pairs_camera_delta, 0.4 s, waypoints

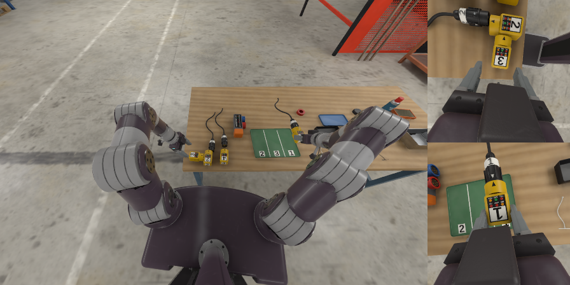R 509 -30 831, -2 -12 99, 100 -2 2, 49. L -157 42 849, 44 49 75, -12 86 -49, 72. Camera 1689, 0 -52 -85

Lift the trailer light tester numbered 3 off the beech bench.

R: position x=+1 y=-1 z=-1 rotation rx=+0.3 ry=+0.0 rz=-0.1 grip=-10 | L: position x=-13 y=+7 z=+4 rotation rx=-1.6 ry=-0.8 rz=-1.3
